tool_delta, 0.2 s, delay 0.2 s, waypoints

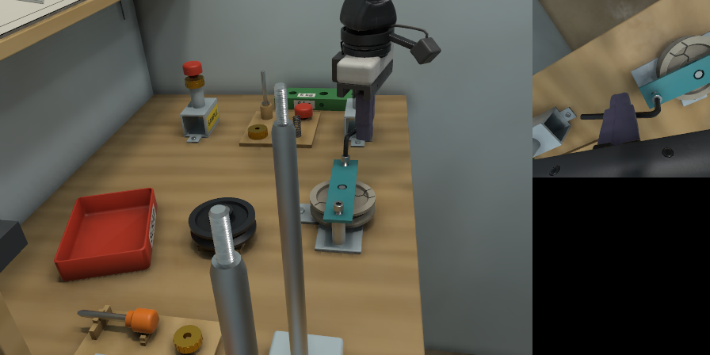R 118 332 651, 0 100 0, -45 0 -89, 0. Base. Camera 421, -4 52 85, 100 8 0

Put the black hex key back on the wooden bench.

R506503483500500500524 B501500500
